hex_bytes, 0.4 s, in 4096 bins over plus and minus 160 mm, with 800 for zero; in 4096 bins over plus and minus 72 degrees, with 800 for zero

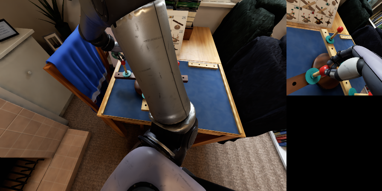R -107 368 442, -4 99 10, 91 -1 42, 7, tips 13 29 105, 20 49 105, 5 47 103, -8 33 56. Base. Head -52 59. Camera 593, 0 86 51, 100 0 0

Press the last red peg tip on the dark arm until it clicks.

7EC7F287C800800800E6A7F47FD7FC80080080080E813808800800800800800800800800
